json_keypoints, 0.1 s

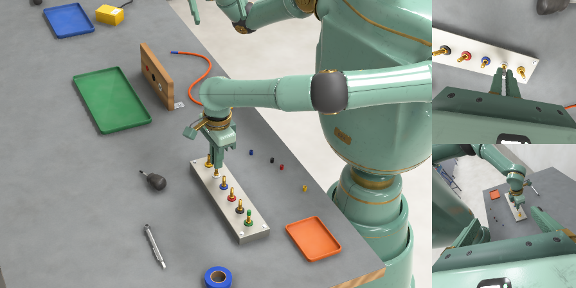R 303 -329 343, 32 82 -48, 94 -35 2, 110. L 453 -130 73, -1 0 -100, -14 -99 0, 9. Camera 1264 975 1238, -46 -63 -63, -81 58 1
{"right": {"points": [265.2, -426.5, 400.8, 242.6, -305.6, 341.7, 364.1, -351.6, 344.0]}, "left": {"points": [453.2, -129.6, 193.2, 450.5, -144.0, 73.2, 454.5, -115.3, 73.2]}}

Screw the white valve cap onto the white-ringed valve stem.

{"right": {"points": [265.4, -426.5, 400.8, 242.8, -305.6, 341.6, 364.4, -351.7, 344.0]}, "left": {"points": [452.5, -129.9, 192.9, 446.4, -142.1, 72.9, 459.3, -117.8, 72.9]}}
